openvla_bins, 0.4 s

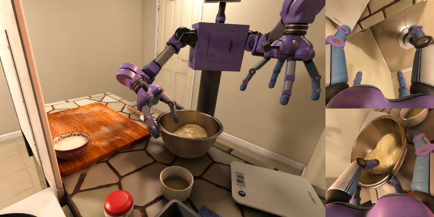R 38 52 657, 67 71 -19, -51 64 58, 59, tips 0 -15 179, 114 0 177, 0 64 179, -114 0 177. L 404 -62 603, -5 93 37, -92 -18 34, 195, tips 0 110 179, 110 0 179, 0 -110 179, -110 0 179. Camera 384, 5 -93 -37

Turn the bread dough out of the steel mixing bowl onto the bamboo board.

129 130 127 128 128 128 68 128 128 128 128 128 128 129 123 129 128 128 128 128 128 128 128 128 128 255 128 128 128 128 128 128 128 128 128 128 128 128
